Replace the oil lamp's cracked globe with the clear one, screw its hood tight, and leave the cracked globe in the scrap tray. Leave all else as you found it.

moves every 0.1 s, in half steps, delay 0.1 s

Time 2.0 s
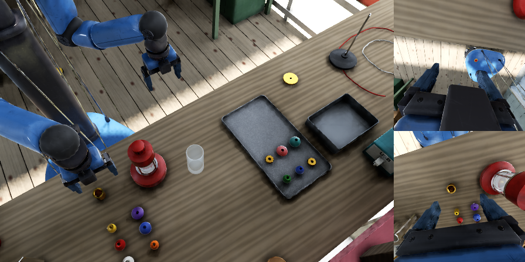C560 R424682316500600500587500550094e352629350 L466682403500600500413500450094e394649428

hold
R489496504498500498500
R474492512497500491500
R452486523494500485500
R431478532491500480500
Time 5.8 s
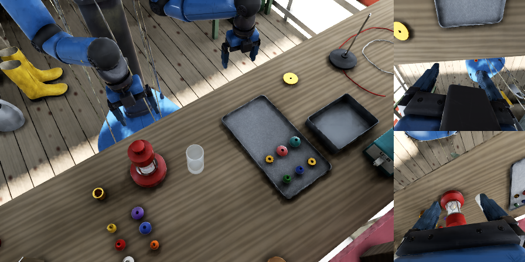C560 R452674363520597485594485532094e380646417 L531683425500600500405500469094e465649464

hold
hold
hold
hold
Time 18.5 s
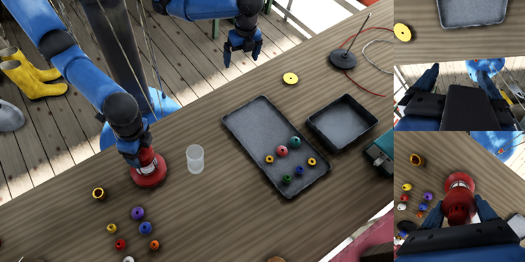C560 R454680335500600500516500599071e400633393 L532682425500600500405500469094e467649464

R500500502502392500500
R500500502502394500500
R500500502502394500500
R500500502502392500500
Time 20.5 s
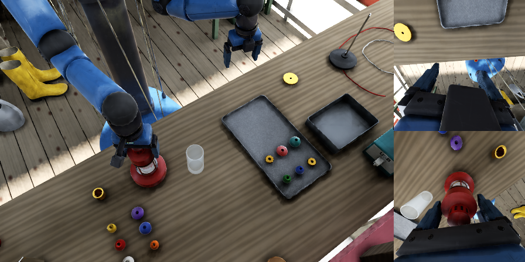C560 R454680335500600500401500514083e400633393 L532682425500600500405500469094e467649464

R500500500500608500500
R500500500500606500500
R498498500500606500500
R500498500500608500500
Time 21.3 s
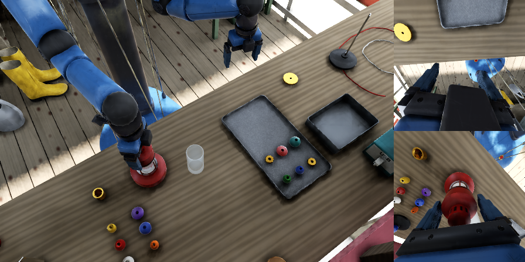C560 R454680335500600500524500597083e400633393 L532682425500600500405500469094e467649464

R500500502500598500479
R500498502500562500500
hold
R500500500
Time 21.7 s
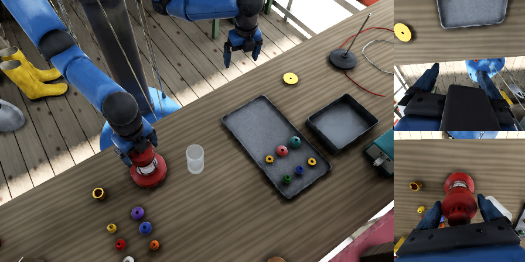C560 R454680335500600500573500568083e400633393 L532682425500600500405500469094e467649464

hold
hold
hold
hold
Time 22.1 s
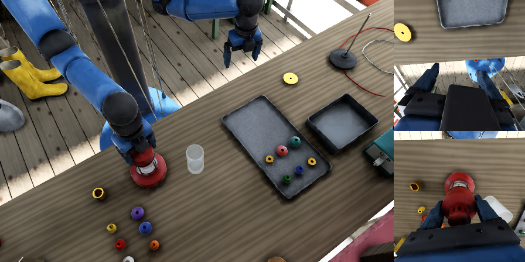C560 R454680335500600500573500568071e400633393 L532682425500600500405500469094e467649464

R500500500500494500500
R500500500500454500500
R500500500500412500500
R500502500500396500500
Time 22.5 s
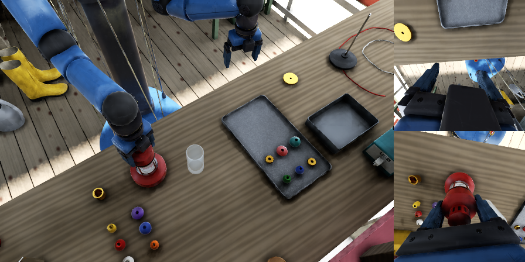C560 R454680335500600500554500584070e400633393 L532682425500600500405500469094e467649464

R500502500500394500500
R500502502500392500500
R500502502500392500500
R500502502502392500500
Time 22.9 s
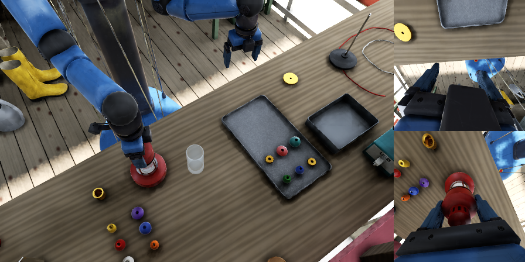C560 R454680335500600500474500597070e400633393 L532682425500600500405500469094e467649464

R500502502500394500500 L496498497
R500502502500394500500 L484496484496502499500
R500502502502392500500 L467494463492506497500
R500502502500392500500 L446492439488508496500
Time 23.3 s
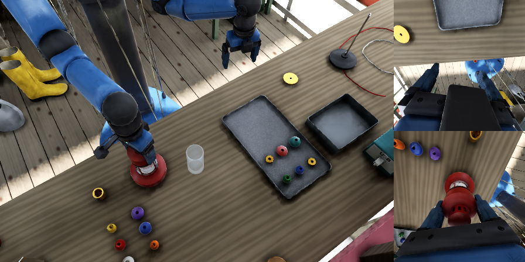C560 R454680335500600500411500547070e400632393 L530682422501600498404500471094e467649465

R500502502500392500500 L432490425484510496500
R500502502500392500500 L433490423482510495500
R498500502500400500500 L437490432484508496500
R498494502502438500500 L455492451488506496500
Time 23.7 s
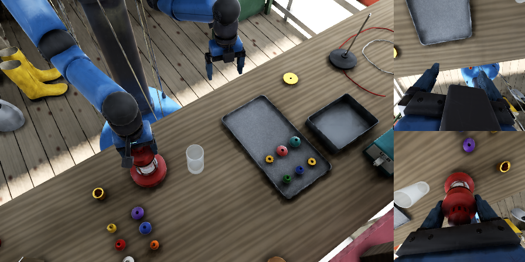C560 R454679335500600500406500466070e400632393 L516680406504599487403501477094e463649469

R500490502 L472494470492504499500
R500492502500498500500 L486496486
R500494502
L498500500
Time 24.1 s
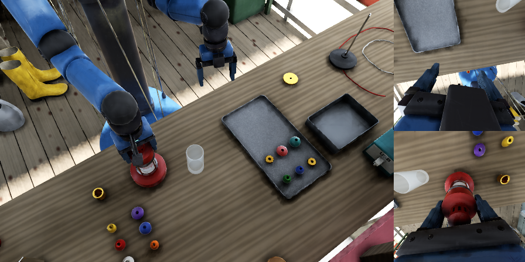C560 R454678335500600500413500450070e400632393 L510679400505598483402502480094e462648471

hold
R500496500 L498500498498502500490
R500478500 L484496484496504499500
R500456498 L469494465494504499500
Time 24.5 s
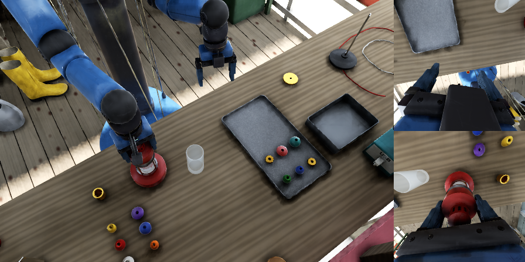C560 R454677335500600500413500450070e400632393 L509679400505598482402501481094e462648471

R499450496 L450490442488508498500
R497454493 L432488425484510500500
R494462483500504500500 L425488418482512499500
R493466469500506500500 L423488418482512499500
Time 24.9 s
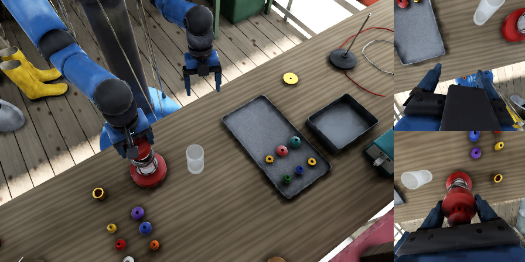C560 R453667334500600500413500450070e402631391 L497677386505596472401501487084e464648471

R486460443502508500500 L423486418482512499500
R482450420500512500500 L424486416482512499500
R477444408500516500500 L424486416482512501500
R476442403500516500500 L424486416482514501500
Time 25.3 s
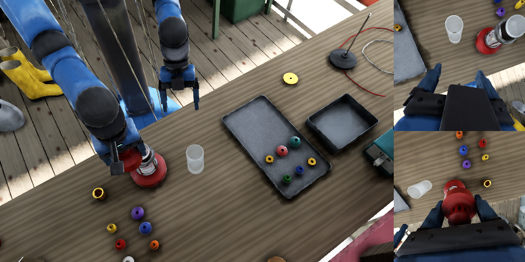C560 R450657320500600501409500458070e404624382 L480674367503591460400501496084e467649466

R477444408498514500500 L423486418482514501500
R480450418498512502500 L423486420483512504500
R485462441498510502500 L430486427485512504500
R491474464498506500500 L441488437486512502500
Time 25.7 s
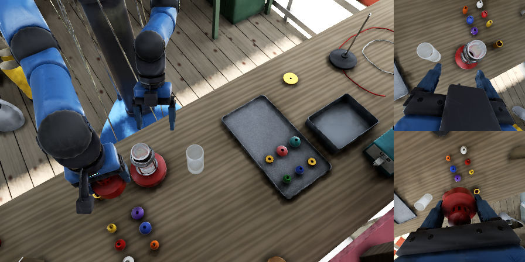C560 R445646300499600501405500467070e405609367 L463671349497586449400500505084e467648456

R496488485 L458492455490508501500
L474494472494504501500
R500498502 L488496486496502501500
hold
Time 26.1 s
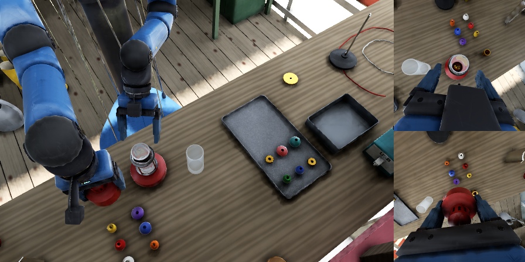C560 R444644297500600500405500469070e405604364 L454669340494582443401500510084e466647449

hold
hold
hold
L499512492
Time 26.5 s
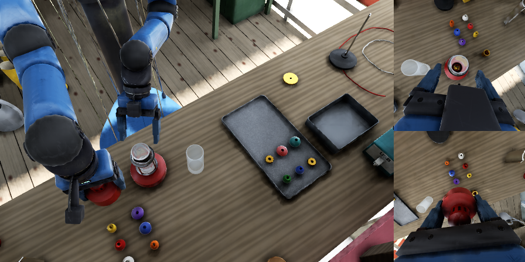C560 R444644297500600500405500469070e405604364 L454669340494582443401500510084e466647449

L499528482500500500486
L497534477
L497532477
L499526482
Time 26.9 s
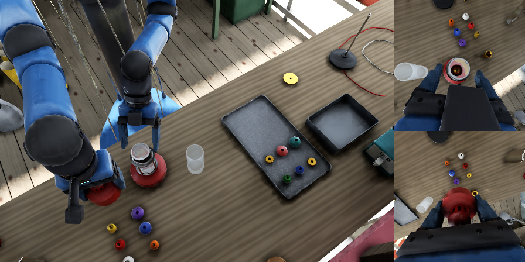C560 R444644297500600500405500469070e405604364 L454675336494582443401500510073e466647447

L498520488
L499510494
L500502498
hold
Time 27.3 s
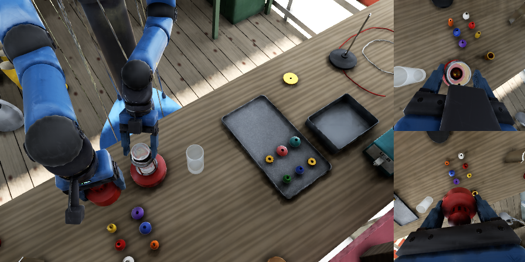C560 R444644297500600500405500469070e405604364 L454679333494582443401500510070e466647445

L500500502500500500474
hold
hold
L500498500
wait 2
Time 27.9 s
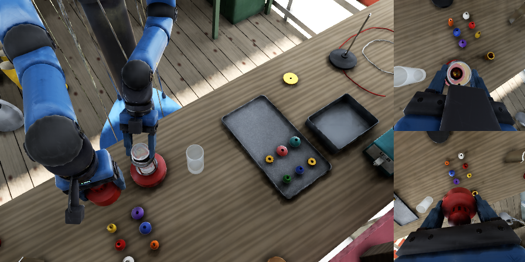C560 R444644297500600500405500469070e405604364 L454679334494582443401500510054e466647445

hold
hold
L500480500
L500458500
L500436500
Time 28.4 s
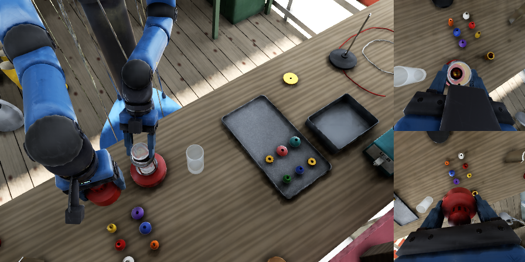C560 R444644297500600500405500469070e405604364 L454678334494582443401500510053e466647445

L498422500
L498418502
L502420502
L512434504500498500500
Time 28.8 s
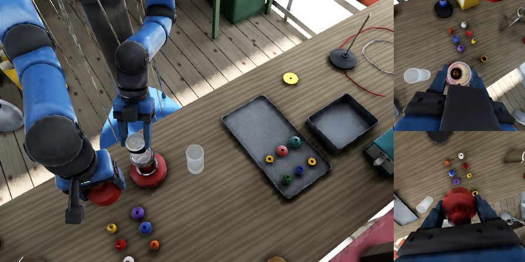C560 R444644297500600500405500469070e405604364 L454662334494582443401500510053e465645440

L525452506500494500500
L551474512500490500500
L576490519500486500500
L597498527500480500500
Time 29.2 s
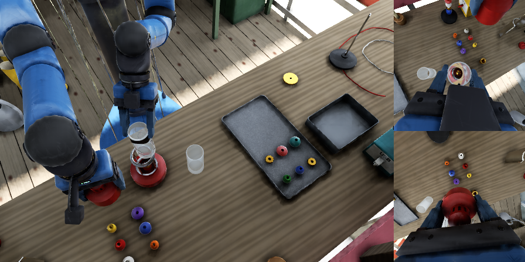C560 R444644297500600500405500469070e405604364 L460651335496582443400500506053e466645437

L611498531498476500500
L614498533500476500500
L612500533500476498500
L613502531500476498500
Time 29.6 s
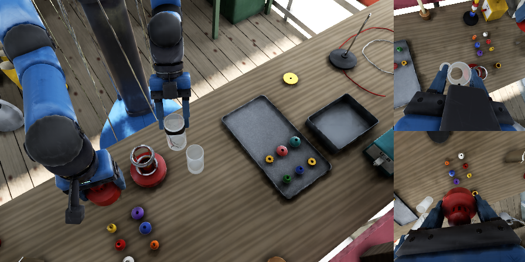C560 R444644297500600500405500469070e405604364 L484651341505582443401499490053e471646441

L613502531500476498500
L613504531500476500500
L615508531500478500500
L614510533500478498500
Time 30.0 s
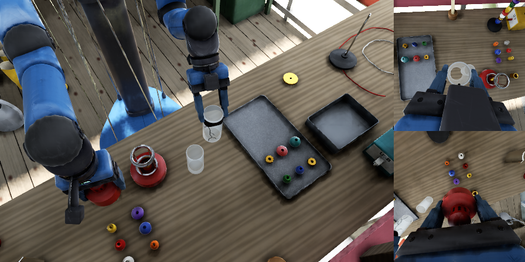C560 R444644297500600500405500469070e405604364 L509652348515582445404499472053e475646444

L612512533500476498500
L613512531500476498500
L613516531500476500500
L610518533500476500500
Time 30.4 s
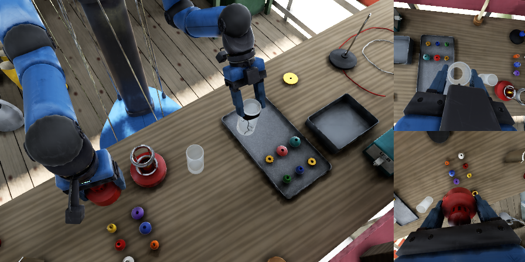C560 R444644297500600500405500469070e405604364 L535654355525582449410500456053e481645444

L610518533500476498500
L610520533500476498500
L610522533500476500500
L611526531500478500500
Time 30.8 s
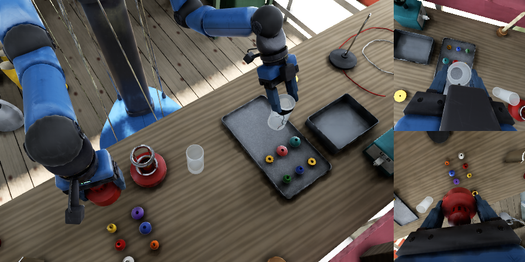C560 R444644297500600500405500469070e405604364 L559659362534582454420500440053e489643442

L609528530500478498500
L608528532500476498500
L608530532500476500500
L606530532500478500500
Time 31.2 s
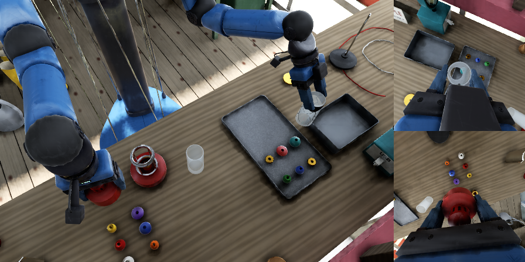C560 R444644297500600500405500469070e405604364 L584666369541582461432500427053e499640440

L604530532500478498500
L597528529500480498500
L585524525500482500500
L562516517500486500500
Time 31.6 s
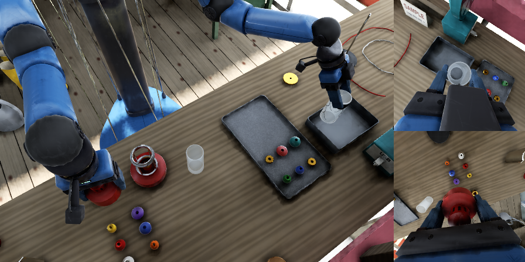C560 R444644297500600500405500469070e405604364 L607673376547582468444500417053e512633437

L537510512500492498500
L516504504500496498500
hold
hold
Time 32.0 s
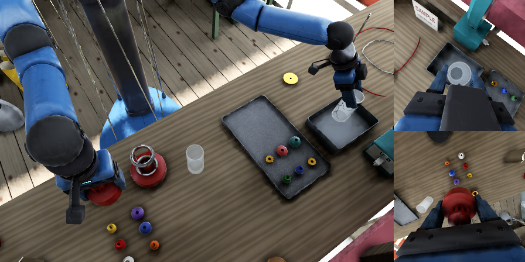C560 R445644297500600500405500469070e405604364 L617676379550582472451500413053e518628435

L498498500
L500502500
L500522500
L500542500
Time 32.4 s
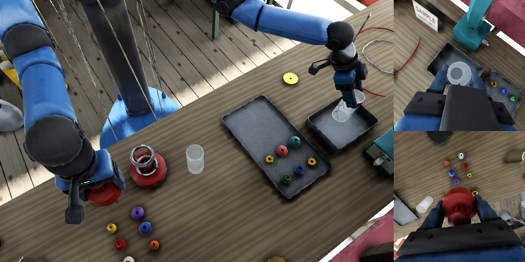C560 R444644297500600500405500469070e405604364 L617676379550582472451500413053e518628435

L500548500
L498542502
L498530502
L500518500500500500523
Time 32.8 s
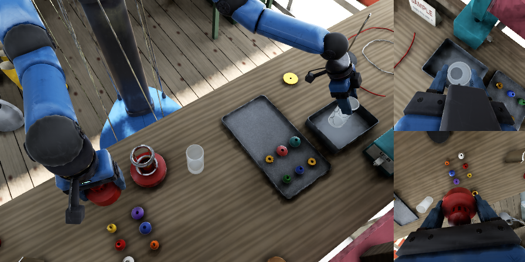C560 R444644297500600500405500469070e405604364 L617686379550582472451500413053e519627435

L500506500
hold
L498500502
hold
